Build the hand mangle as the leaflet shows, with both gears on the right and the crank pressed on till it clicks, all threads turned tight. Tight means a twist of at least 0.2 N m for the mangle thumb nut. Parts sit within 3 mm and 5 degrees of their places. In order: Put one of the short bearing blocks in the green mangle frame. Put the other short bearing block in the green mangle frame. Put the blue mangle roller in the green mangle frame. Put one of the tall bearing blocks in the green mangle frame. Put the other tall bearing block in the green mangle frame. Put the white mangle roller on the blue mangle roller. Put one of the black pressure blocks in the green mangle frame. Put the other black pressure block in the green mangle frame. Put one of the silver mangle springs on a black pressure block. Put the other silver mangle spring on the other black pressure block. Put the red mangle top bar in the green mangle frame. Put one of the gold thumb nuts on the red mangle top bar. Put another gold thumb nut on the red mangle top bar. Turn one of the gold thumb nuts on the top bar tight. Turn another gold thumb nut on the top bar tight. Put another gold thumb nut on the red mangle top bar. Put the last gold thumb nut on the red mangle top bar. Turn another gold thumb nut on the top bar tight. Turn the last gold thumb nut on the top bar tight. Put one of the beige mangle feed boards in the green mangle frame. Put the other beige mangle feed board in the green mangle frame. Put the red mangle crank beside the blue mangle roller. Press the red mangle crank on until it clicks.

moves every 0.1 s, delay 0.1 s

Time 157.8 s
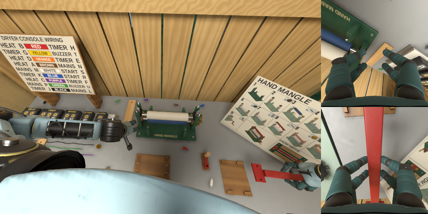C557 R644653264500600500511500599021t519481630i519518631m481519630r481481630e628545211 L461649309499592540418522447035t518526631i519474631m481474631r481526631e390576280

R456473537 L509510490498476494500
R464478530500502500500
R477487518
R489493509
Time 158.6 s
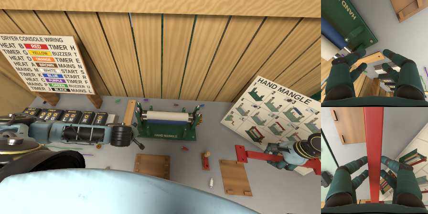C557 R628643278500600500514500599021t519481630i519518631m481519630r481481630e628549213 L464651306495593537437525427035t518526631i519474631m481474631r481526631e393581281

hold
L498501500
hold
hold
hold
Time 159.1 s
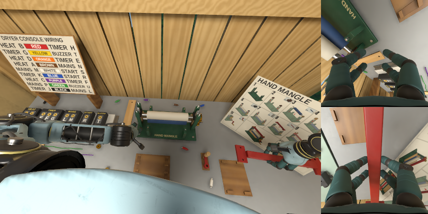C557 R627643278500600500514500599021t519481630i519518631m481519630r481481630e628549212 L464651307495593537437525427035t518526631i519474631m481474631r481526631e393581280

Rt500524489m500464479r500536479
B496505502
B490515506
B482526512
B475535516
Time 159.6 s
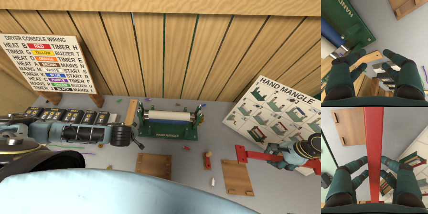C557 R627644278499600500514500599021t519481630i519518631m481519630r481481630e626548212 L463651306494593537437525427035t518526631i519474631m481474631r481526631e391581280

L494501498 B469542519
L497500498500500499500 B465548521
B462552524
B461554525
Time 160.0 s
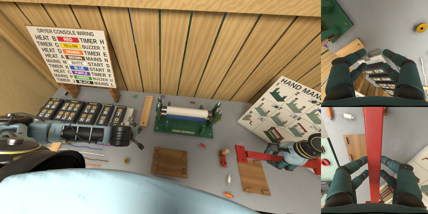C557 R627643278499600500514500599021t519481630i519518631m481519630r481481630e628548212 L463651306495593537437525427035t518526631i519474631m481474631r481526631e392581280

B461553524
B463550522
L500501499 B467544520
B473537517
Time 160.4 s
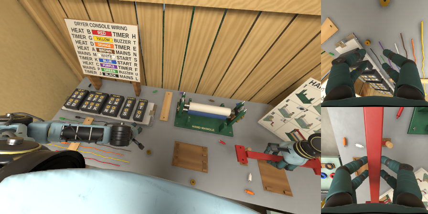C557 R628643278500600500514500599021t519481630i519518631m481519630r481481630e629549213 L464651307496593537437526427035t518526631i519474631m481474631r481526631e394581281

B479529513
B487519509
B494509504
hold
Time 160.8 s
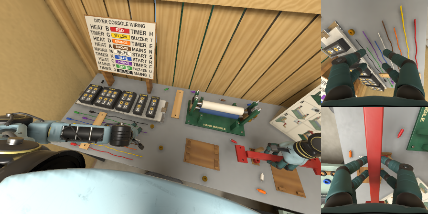C557 R628643278500600500514500599021t519481630i519518631m481519630r481481630e629549213 L464651307496593537437526427035t518526631i519474631m481474631r481526631e394581281

hold
hold
hold
hold
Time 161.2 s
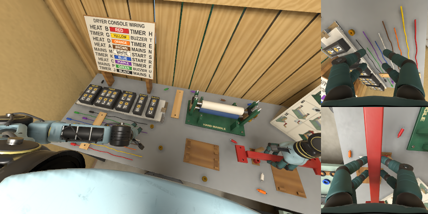C557 R627643278500600500514500599021t519481630i519518631m481519630r481481630e628549212 L463651306495593537437526427035t518526631i519474631m481474631r481526631e392581280

R490493515 L505506506497487498500
R483489531500501499500 L512510513494474497500
R474483549 L518515520492463495500
R469481558500502499500 L519516522491459494500
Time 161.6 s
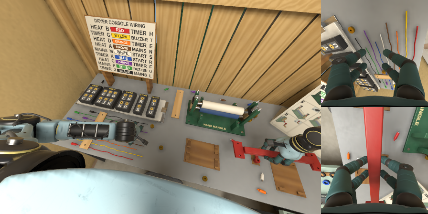C557 R623640286500600500515500599021t519481630i519518631m481519630r481481630e628556216 L467654310490595530457523413035t518526631i519474631m481474631r481526631e398586283

R465478563500502499500 L519517523491457493500
R464477563500502499500 L519516522492457493500
R464477563501502499500 L519517522493457492500
R464478563501502499500t500524490m500464478r500536478 L519517522494457491500e526516504
